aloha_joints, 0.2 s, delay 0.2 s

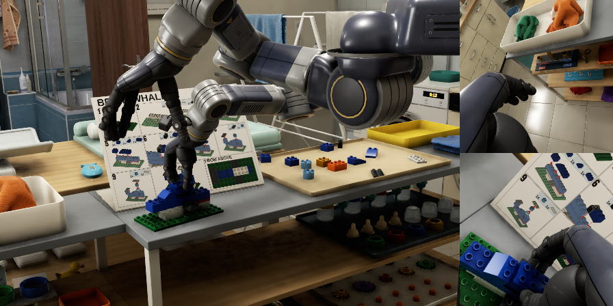R joints 11 70 -79 82 31 -99 89, 559 -43 82, 0 -1 -100, 88 -47 0, 26, tips 15 26 124, 23 67 125, 7 67 125, -10 43 56, -22 42 51. L joints -24 101 60 115 -74 -112 -83, 401 333 292, 0 0 -100, -100 0 0, 96, tips 15 12 123, 21 -106 124, 4 -106 125, -13 -107 122, -28 -104 102. Torso joints 580. Base. Camera -71 1100 487, 39 -89 -25, -92 -39 -3
[-0.426, 1.763, 1.041, 2.010, -1.297, -1.954, -1.449, 1.00, 0.015, 0.012, 0.123, 0.021, -0.106, 0.124, 0.004, -0.106, 0.125, -0.013, -0.107, 0.122, -0.028, -0.104, 0.102, 0.193, 1.223, -1.376, 1.426, 0.541, -1.734, 1.560, 0.27, 0.015, 0.026, 0.124, 0.023, 0.067, 0.125, 0.007, 0.067, 0.125, -0.010, 0.043, 0.056, -0.022, 0.042, 0.051, 0.580, 0.000, 0.000, 0.000]

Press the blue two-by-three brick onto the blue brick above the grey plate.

[-0.427, 1.761, 1.042, 2.010, -1.297, -1.953, -1.449, 1.00, 0.015, 0.012, 0.123, 0.021, -0.106, 0.124, 0.004, -0.106, 0.125, -0.013, -0.107, 0.122, -0.028, -0.104, 0.102, 0.190, 1.211, -1.382, 1.418, 0.532, -1.721, 1.565, 0.11, 0.018, 0.055, 0.114, 0.021, 0.053, 0.121, 0.006, 0.052, 0.119, -0.010, 0.043, 0.056, -0.021, 0.041, 0.051, 0.580, 0.000, 0.000, 0.000]
